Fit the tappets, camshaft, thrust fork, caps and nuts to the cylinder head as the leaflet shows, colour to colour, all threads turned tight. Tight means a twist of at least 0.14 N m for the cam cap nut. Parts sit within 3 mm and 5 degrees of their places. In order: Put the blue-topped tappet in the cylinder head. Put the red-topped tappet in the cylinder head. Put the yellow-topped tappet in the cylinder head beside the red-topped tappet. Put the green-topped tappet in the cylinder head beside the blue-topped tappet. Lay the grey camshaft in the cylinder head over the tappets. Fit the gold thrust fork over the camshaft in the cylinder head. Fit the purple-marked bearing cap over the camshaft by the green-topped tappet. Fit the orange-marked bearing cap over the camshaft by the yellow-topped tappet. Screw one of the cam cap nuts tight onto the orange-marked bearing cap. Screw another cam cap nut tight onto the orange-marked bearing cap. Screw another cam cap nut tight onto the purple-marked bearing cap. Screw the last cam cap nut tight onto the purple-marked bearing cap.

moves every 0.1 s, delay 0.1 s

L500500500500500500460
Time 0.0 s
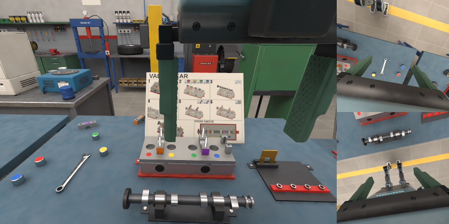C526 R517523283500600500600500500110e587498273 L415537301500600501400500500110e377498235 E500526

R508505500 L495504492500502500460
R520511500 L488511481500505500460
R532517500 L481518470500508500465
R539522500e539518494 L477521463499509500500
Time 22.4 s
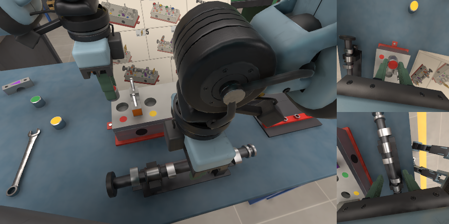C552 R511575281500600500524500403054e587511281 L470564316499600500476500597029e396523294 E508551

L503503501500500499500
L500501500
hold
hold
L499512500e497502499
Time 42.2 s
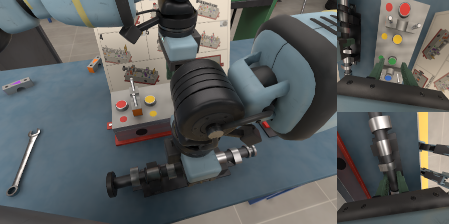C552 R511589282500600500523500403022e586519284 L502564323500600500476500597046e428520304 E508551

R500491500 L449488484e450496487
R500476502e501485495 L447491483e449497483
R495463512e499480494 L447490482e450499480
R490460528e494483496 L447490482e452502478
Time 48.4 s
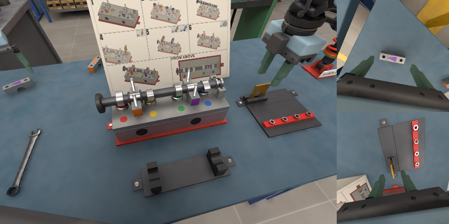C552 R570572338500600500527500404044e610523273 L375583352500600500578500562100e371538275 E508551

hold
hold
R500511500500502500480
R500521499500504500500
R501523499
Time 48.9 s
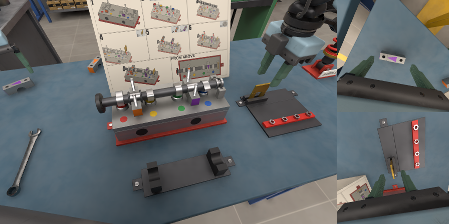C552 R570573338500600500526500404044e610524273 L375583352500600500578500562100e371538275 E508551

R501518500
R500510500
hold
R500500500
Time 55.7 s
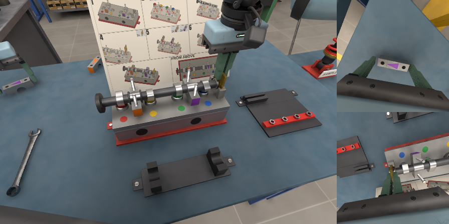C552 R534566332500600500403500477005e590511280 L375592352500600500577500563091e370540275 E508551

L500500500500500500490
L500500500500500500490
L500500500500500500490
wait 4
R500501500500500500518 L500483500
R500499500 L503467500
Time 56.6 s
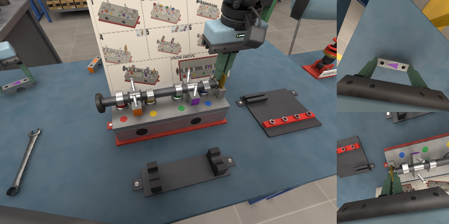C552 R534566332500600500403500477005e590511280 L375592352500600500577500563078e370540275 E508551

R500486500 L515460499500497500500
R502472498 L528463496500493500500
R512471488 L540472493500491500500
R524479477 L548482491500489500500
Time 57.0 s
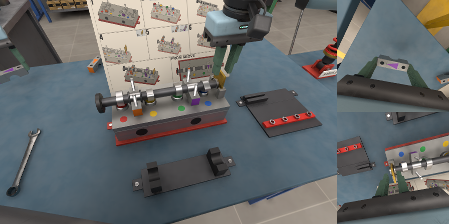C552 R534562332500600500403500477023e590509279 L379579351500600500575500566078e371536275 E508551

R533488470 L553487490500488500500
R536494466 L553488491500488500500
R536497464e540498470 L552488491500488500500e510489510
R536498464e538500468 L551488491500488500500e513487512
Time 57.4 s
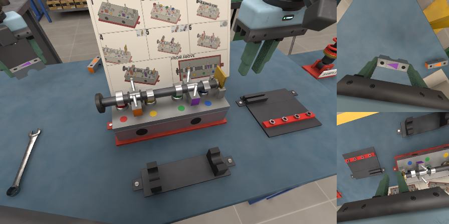C552 R547554320500600500403500477023e605506270 L402570347500600501562500579078e373535278 E508551

R537498464e536503467 L552487491500488500500e515490514
R537498465e535506465 L552489491499488500500e518493516
R536497465e534514467 L552488491500488500500e521492516
R536497464e532520467 L552488491500488500500e522491517
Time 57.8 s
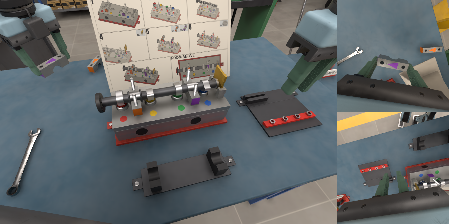C552 R563553304500600501403500477023e621507255 L425565343499600500547500588078e380530284 E508551

R536497465 L552488491500488499500e525491518
R537498465 L552488491500488500500e527489517
R536497465 L552487491500488500500
R534498467e520523464 L552488491500488500500
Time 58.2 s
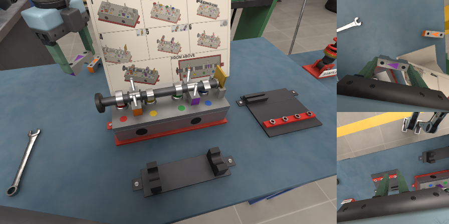C552 R576552291500600500403500477023e634514239 L444561339500600500533500595078e390525291 E508551

R527499474e514521473 L552488491500488500500
R519499482 L551488491501488500500
R510499491 L551488491501488499500
L551488491500488499500
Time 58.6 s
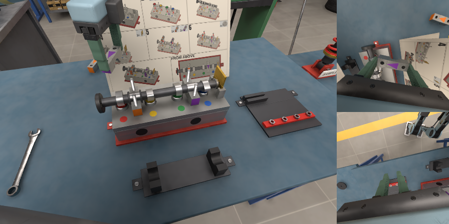C552 R589552278500600500403500477023e641523226 L467555336499600500515500599078e405521298 E508551

L552488491500488500500e543485507
L552488491500488500500
L552488491501488500500
L551489491501488500500
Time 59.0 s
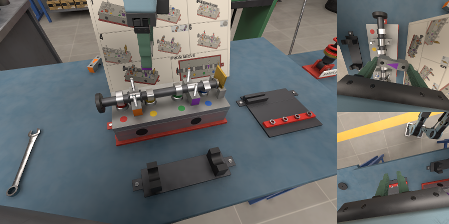C552 R591551277500600500403500477023e641523225 L492550331500600500495500600078e424515302 E508551

L549499491500489500500e543494498
L544511492500490499500e537498498
L527521495e519507501
L510525498501498500500
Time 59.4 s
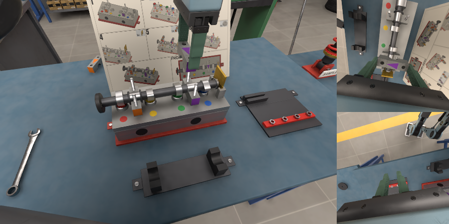C552 R591551277500600500403500477023e641523225 L511548328499600500480500598078e443513302 E508551

L501518500500499500500
L499507500
L500501500
hold
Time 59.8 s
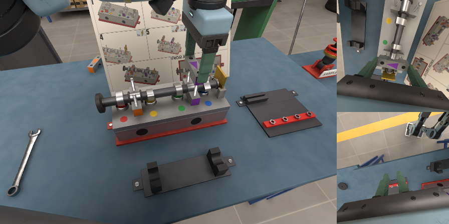C552 R591551277500600500403500477023e641523225 L516557327500600500476500597078e444516303 E508551

hold
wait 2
L499503501
L499507501
L499508501
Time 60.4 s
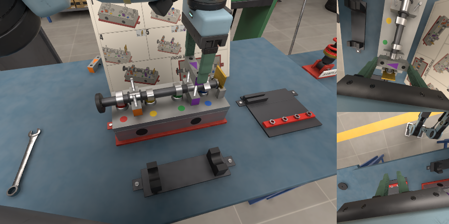C552 R591551277500600500403500477023e641523225 L516557327500600500476500597078e444517303 E508551

L500507500
L500504500
hold
L500500500
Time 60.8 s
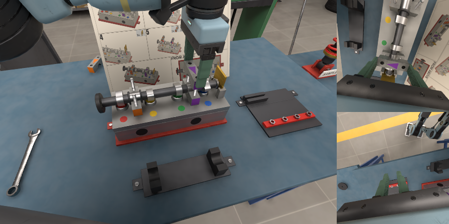C552 R591551277500600500403500477023e641523225 L516560327500600500476500597078e444518304 E508551

hold
L500501500
L500508500
L500516500
L500518500
L500516500
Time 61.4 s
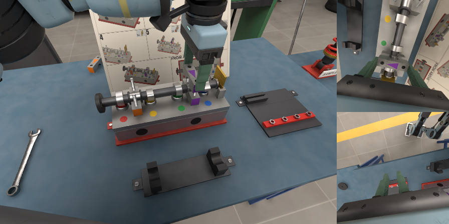C552 R591551277500600500403500477023e641523225 L516563327500600500476500597078e443520304 E508551

L500509500
L500503500
hold
hold
L500502500501500500518
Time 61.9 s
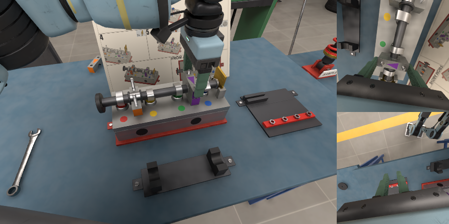C552 R591551277500600500403500477023e641523225 L516568327500600500476500597078e443523305 E508551

hold
hold
hold
L500491500
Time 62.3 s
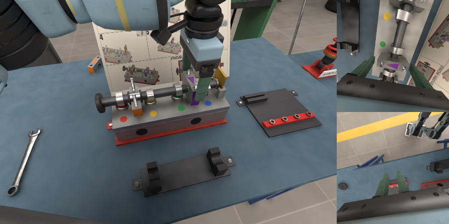C552 R591551277500600500403500477023e641523225 L516568327500600500476500597096e443523305 E508551

L500476500e502485496
L500467500e504482495
L500469500e505484495
L500479500e504488496
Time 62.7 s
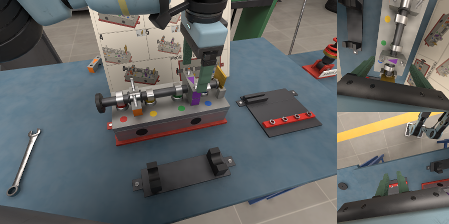C552 R591551277500600500403500477023e641523225 L516560327500600501476499597096e443518304 E508551

hold
hold
hold
L500500500
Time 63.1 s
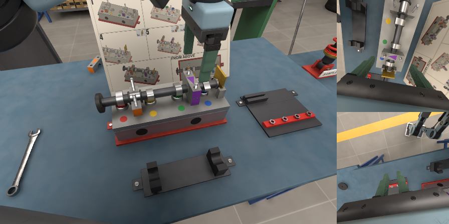C552 R591551277500600500403500477023e641523225 L516554327500600500476500597096e444515303 E508551

hold
hold
L500500501
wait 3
B502502500
B507509501
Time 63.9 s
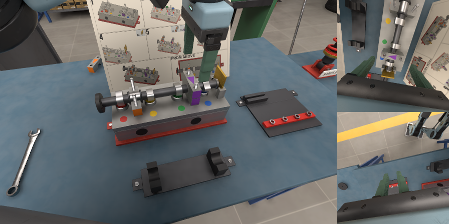C552 R591551277500600500403500477023e641523225 L516554327500600500476500597096e444515303 E508551

B514517502
B520524502
B523527502
B521525502
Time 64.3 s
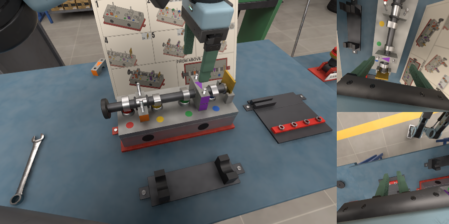C552 R591551277500600500403500477023e639523227 L516554328500600501476499597096e443515304 E508551

B516519502
B509510501
hold
hold
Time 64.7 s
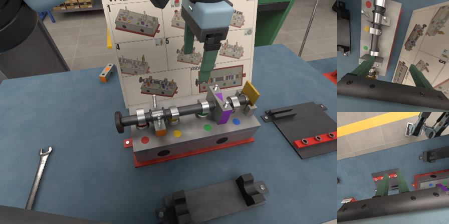C552 R591551277500600500403500477023e641523225 L516554327500600500476500597096e445515302 E508551

hold
hold
hold
hold
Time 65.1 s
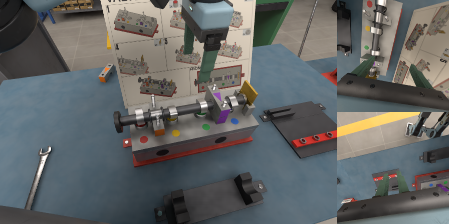C552 R591551277500600500403500477023e641523226 L516554327500600501476500597096e444515303 E508551

hold
R499507505500487500500 L489495499500501500504
R498515510500473500500 L475493499500503499500
R497521514500463500500 L461499499500504498500
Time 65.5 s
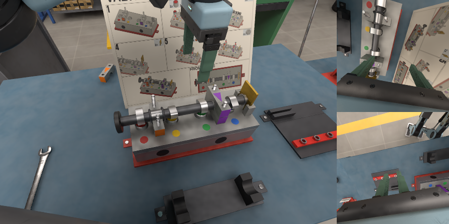C552 R591552278500600500405500470023e641523226 L514554327500600501476499597099e442515303 E508551

R496524516500458500500 L452508498500505498500
R496525517500456500500e498505510 L449512497500506498500e444510497
R497525517500456500500e498504510 L448513497500506498500e446510493
R497525516501455500500e498506510 L448513497499506498500e447511489
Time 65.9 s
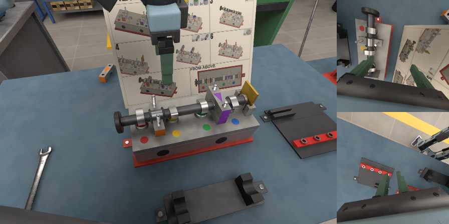C552 R589562284500600499438499421023e641526230 L495555326503600501484499599100e422518302 E508551

R497525516501455500500e498506510 L448513497499506498500
R497525517500455500500 L448513498500506498500
R496525517500455500500 L449512499500506498500
R496525516500456500500 L449513502499506498500
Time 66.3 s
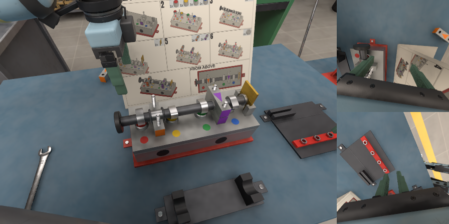C552 R588573291500600500500500400023e639529235 L472561325507600501492499600100e399523296 E508551

R497524516501457500500 L450515507499506498500
R498520513501463500500 L455515517500507498500e472511481
R498515510500472500500 L462515528500507497500
R499509506500485500500 L473514539500507497500
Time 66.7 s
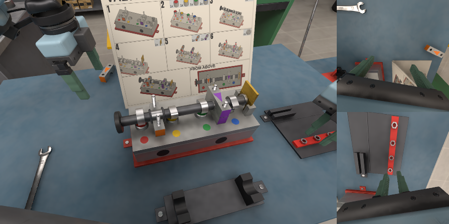C552 R587583297500600500553500415023e638533241 L454566327510600500501500600100e383530287 E508551

R500503503500494500500 L484515547499506498500
L494514551500506499500
L500513552500506498500
L506513551500506498500e539502525
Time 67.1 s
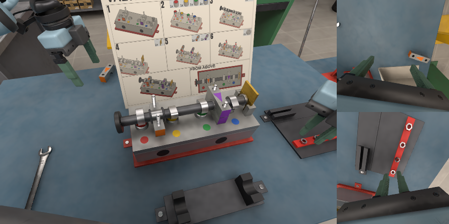C552 R587586300500600500569500428023e637534242 L443573348514599498512500599100e387534290 E508551

L511513548501505498500e543500524
L511515537501504499500
L508517523501503500500
R500501499 L505513510
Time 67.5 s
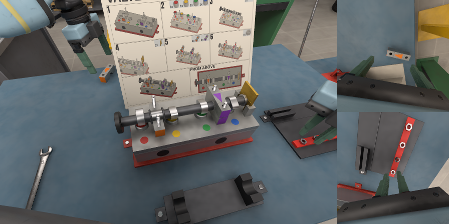C552 R587586300500600500569500428023e637534242 L445579366517599497519500598100e403536300 E508551

L502504503501500500500
hold
L501500500
hold
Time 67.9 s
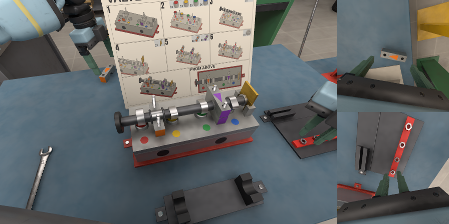C552 R587586300500600500569500428023e637534242 L447583370517599497521500598100e407537302 E508551

hold
L499510500
L498520500
L498522500
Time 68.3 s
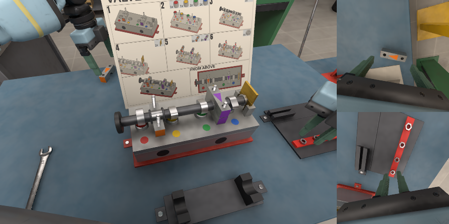C552 R587586300500600500569500427023e637534242 L447584370517599497521499598100e406538302 E508551

L500516500
L500509500
hold
hold
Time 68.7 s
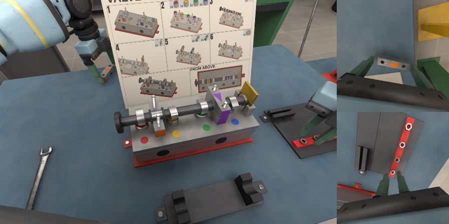C552 R587586300500600500569500427023e637534242 L446592370517599497521500598100e406542301 E508551

hold
L500500500500500500460
L501500500500500500460
L500500500500500500460
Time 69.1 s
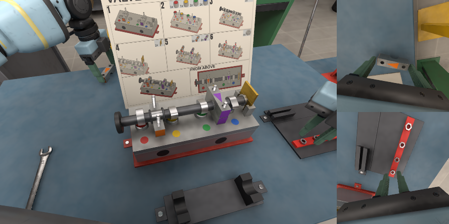C552 R587586300500600500569500427023e637534242 L446592370517599497521500598090e406542301 E508551

L500500500500500500460
L500500500500500500490
L500500500500500500490
L500500500500500500490
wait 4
L500483499
L500468495500499500500
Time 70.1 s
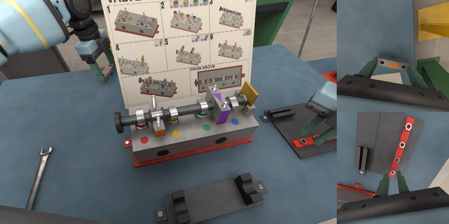C552 R587586300500600500569500427023e637534242 L446591370517599497520500598078e406542301 E508551

L498463480500497500500e479482490
L496469464500495500500e463485481
L494475453500494499500e458491478
Re500498500 L496481449499493499500e460495475
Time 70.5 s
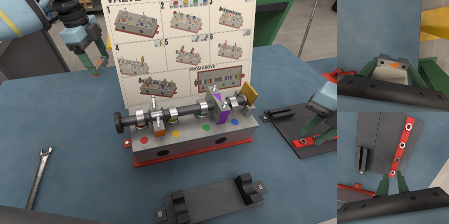C552 R587586299500600500569500427023e637534242 L445577359517599499515499599078e397535297 E508551

L503481449499493500500e469494478
L511479451499493500500e478493483
L521481454499492500500e488492489
L529480459499492500500
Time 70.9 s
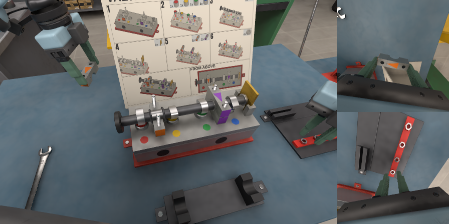C552 R587586299500600500569500427023e637533242 L447569340517599500506499600078e384532288 E508551

L537481464499493500500
L543482469499493500500
L545482472500493500500e522484513
L545482473500493500500e525481513
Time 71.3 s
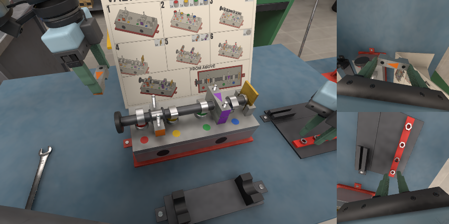C552 R587586299500600500569500427023e637533242 L464561323517599501493500600078e387528289 E508551

L545482473500493499500e530482514
L546483474500493499500e532481513
L546485473500493500500
L543488475500494500500
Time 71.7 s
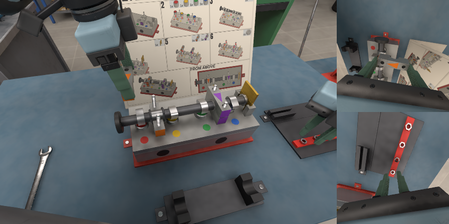C552 R587586299500600500569500427023e637533242 L484553311517599503483500598078e399520295 E508551

L531502482500496499500
L517516490500497499500
L506515496
L501506499
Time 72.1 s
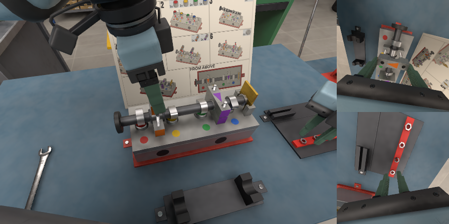C552 R587586299500600500569500427023e637533242 L495556305517598505477499597078e410517299 E508551

hold
hold
hold
L500504500
L500508500
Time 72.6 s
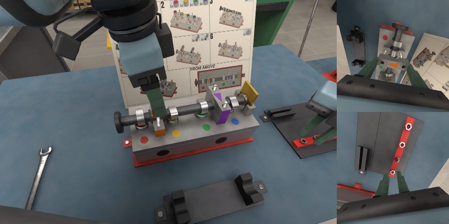C552 R587586299500600500569500427023e637533242 L495556305517598505477500597078e410517299 E508551

L500509500
L499508500
hold
L500501500
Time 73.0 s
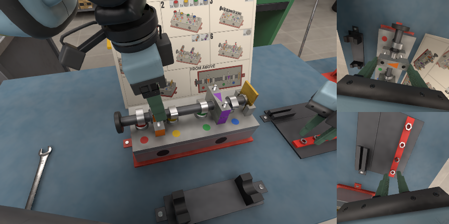C552 R587586299500600500569500427023e637533242 L495560305517598505477500597078e410519300 E508551

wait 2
L500508500e500501500
L500516500e500505501
L500519500e499506501
L500516500e498506501
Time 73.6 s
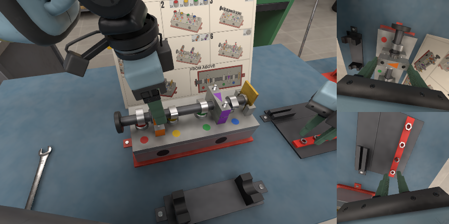C552 R587586299500600500569500427023e637533242 L495562305517598504477500597078e410520300 E508551

L500509500e500505501
L499503500
hold
hold
